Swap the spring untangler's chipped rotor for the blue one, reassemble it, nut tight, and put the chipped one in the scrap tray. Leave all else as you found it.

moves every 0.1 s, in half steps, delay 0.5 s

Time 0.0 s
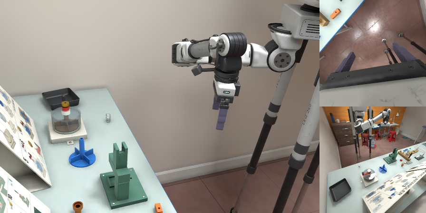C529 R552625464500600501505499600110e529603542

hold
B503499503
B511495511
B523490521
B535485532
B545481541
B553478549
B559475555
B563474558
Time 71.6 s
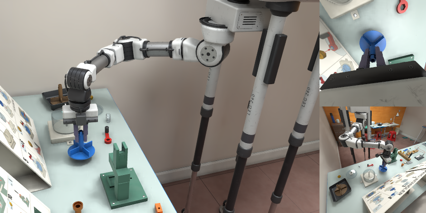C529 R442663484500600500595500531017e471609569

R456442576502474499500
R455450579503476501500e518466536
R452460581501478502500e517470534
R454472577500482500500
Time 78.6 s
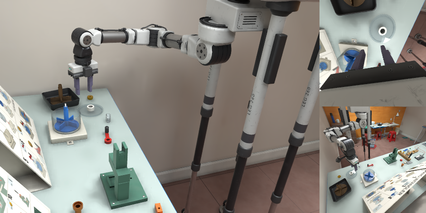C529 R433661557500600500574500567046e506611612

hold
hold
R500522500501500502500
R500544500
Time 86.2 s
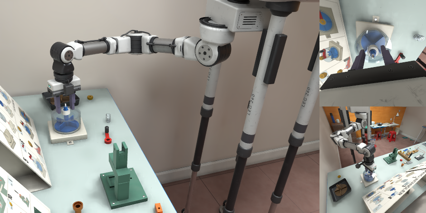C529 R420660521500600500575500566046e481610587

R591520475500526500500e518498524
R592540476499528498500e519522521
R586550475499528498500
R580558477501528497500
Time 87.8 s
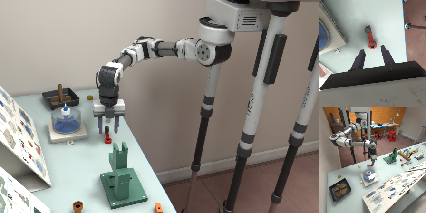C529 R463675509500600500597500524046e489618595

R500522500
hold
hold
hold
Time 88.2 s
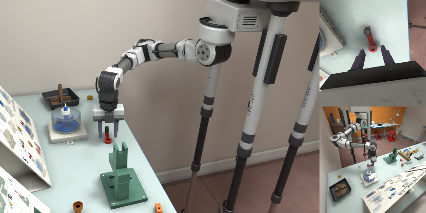C529 R463683509500600500597500523046e491622595

R500500500502500499460
R500500500502500499460
R500500500500500500460
hold
hold
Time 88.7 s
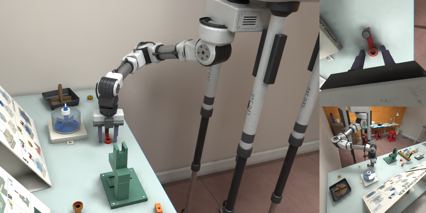C529 R463686509500600500597500523046e491624595

R500500500499500498467
hold
R500500500500500500500
R500496500
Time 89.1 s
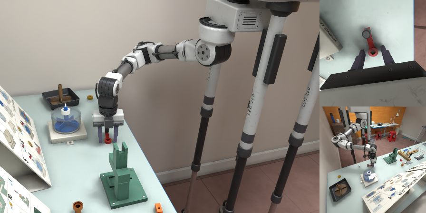C529 R463686509500600500597500523033e491624594

R500488500
R498472501500498500500
R492450503500494500500
R480428506500488500500
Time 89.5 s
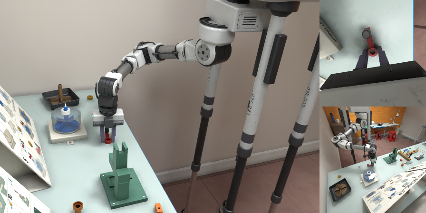C529 R463686509501600500597499523028e491624595

R463416509500484500500e481446500
R447414513500480500500
R436418515500476500500
R429424519500474500500
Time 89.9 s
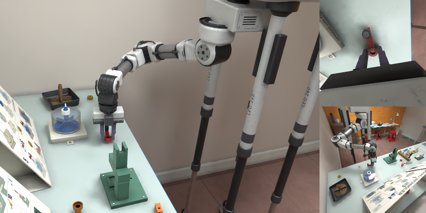C529 R463680509500600500597500525028e490622595

R425430520500474500500
R419436521500474500500
R415442524500474500500e482458483
R414454525501476502500e480458480
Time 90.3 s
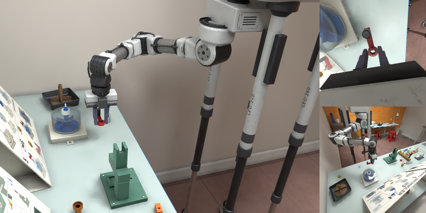C529 R453663512500600500592500538028e487611595

R415466524501480502500
R429486519501486502500
R451504513498492501500
R477518508501496502500
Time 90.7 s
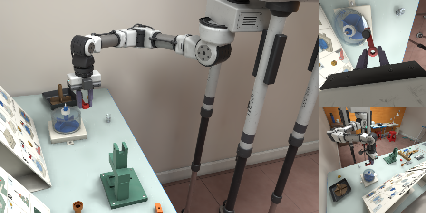C529 R438651516501600500585499553028e484605593

R491512504501498502500
hold
hold
hold
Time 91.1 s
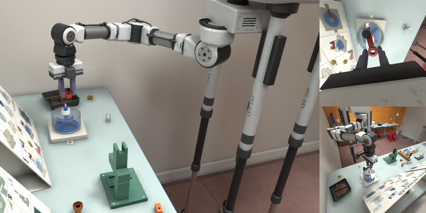C529 R422645521501600500578499563028e480599588

R502518499505500504500
R503532498510500508500
R502538496512500511500
R501532497512500511500
R502524499
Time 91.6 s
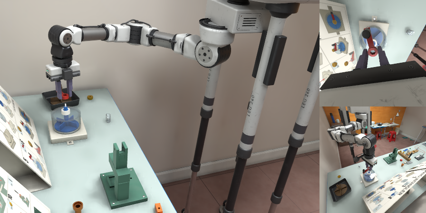C529 R420647521500600501577499564028e480600588

R502518499
R501512502
R500510500
R498504501
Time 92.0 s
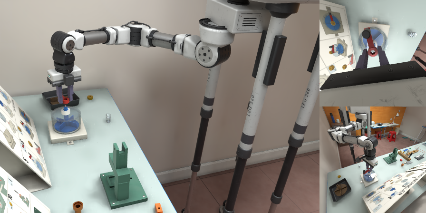C529 R421653521495600506577500564028e479601587

R498504504
R496504505
R497504507
R496504505
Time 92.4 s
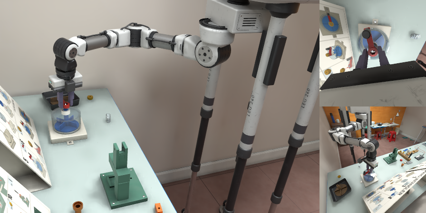C529 R421657521493599509577500564028e479603587

R497504502
R498504501498500497500
R499502503494500494500
R499502503489500490500e502502503
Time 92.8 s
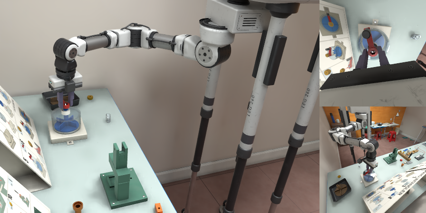C529 R421657521493599509576500565028e480603587

R498502501488500489500
R500500500490500492500
R502500499
hold
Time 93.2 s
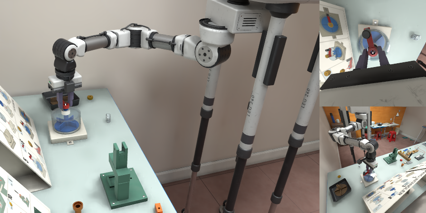C529 R420657521494599508576500564028e480603587

hold
hold
R499510498
R499518498
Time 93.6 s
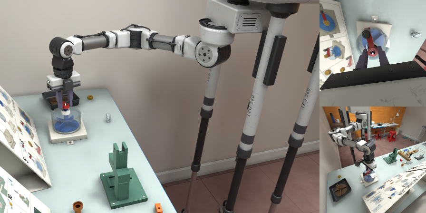C529 R420658521501600500576500564028e480605588

hold
R500504500
hold
hold
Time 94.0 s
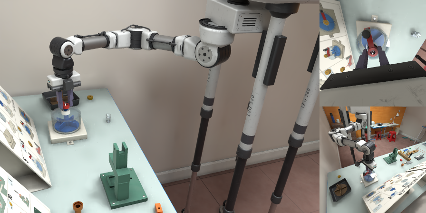C529 R421658521500600500576500564028e480605588

R500504500500500500518
hold
hold
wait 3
R500492500
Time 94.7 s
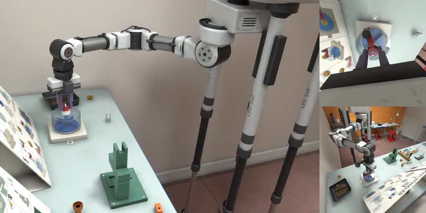C529 R421660521500600500576500565028e480606588

R500480500
R501460509500506500500
R504440524500516500500
R506440553500528500500e523468535
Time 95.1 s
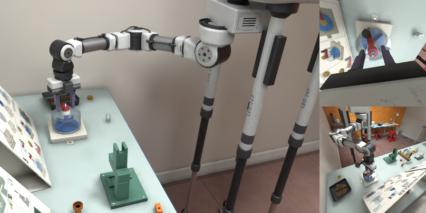C529 R420660521500600500576500565046e480606588

R510456586500538500500
R513480608499548498500
R515500616499556498500
R515516616500560500500e563510561
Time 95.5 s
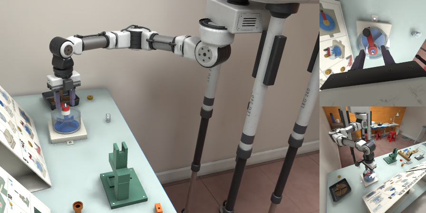C529 R421655522500600500578500562046e481603589

R515524616500562500500e565514556
R514532615500564500500e562518548
R512542611499566498500e560522542
R513548608502564499500
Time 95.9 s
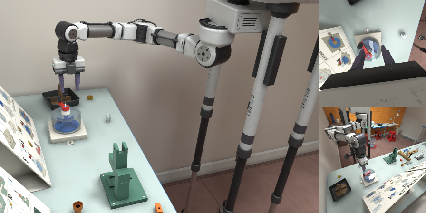C529 R423647540500600499593500537046e491602601

R513556606502560499500
R512564597500554500500
R510574589500548500500
R508576568500538500500e531534508
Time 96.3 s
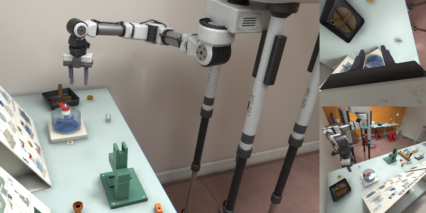C529 R426653564500600499600500493046e504605611

R505568542500528500500e518526503
R503548519502516499500
hold
hold
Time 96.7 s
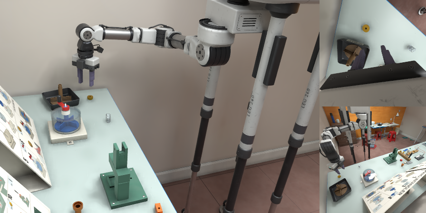C529 R429665584500600499588500453046e514613616

hold
R500500500
R500512500
R499530503501500502500
